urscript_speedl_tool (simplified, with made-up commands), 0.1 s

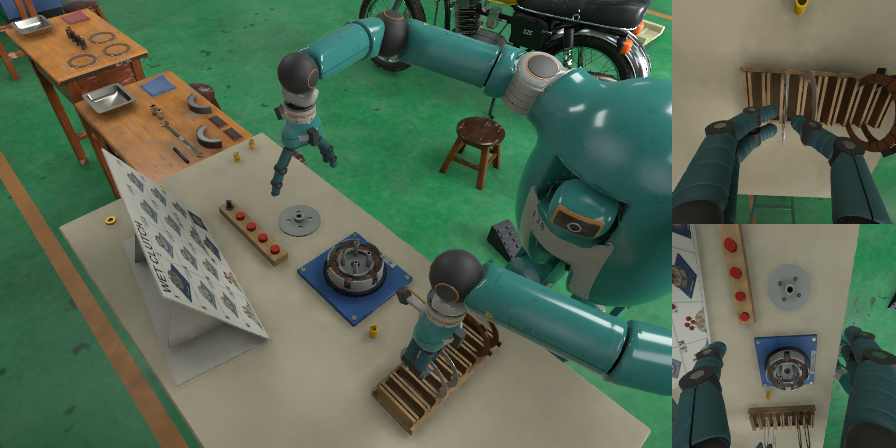R -61 645 764, 0 100 2, 75 -1 67, 126, tips 0 -75 146, 12 74 147, -12 74 147. L 166 732 381, -1 100 0, 75 1 67, 14, tips 0 17 146, 12 -15 147, -12 -15 146. Base. Camera 848, 1 72 69, 100 -1 0

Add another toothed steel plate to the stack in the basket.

right: speedl(in_tool([0.000, 0.000, 0.000, 0.00, 0.00, 0.00]), a=5)
right: rq_move(0)
right: set_thumb([0.000, 0.000, 0.000])
right: set_index([0.000, 0.000, 0.000])
right: set_middle([0.000, 0.000, 0.000])
left: speedl(in_tool([0.000, 0.000, 0.000, 0.00, 0.00, 0.00]), a=5)
left: rq_move(229)
left: set_thumb([0.000, -0.028, 0.000])
left: set_index([0.000, 0.014, 0.007])
left: set_middle([0.000, 0.013, 0.012])
set_base([0.000, 0.000, 0.00])
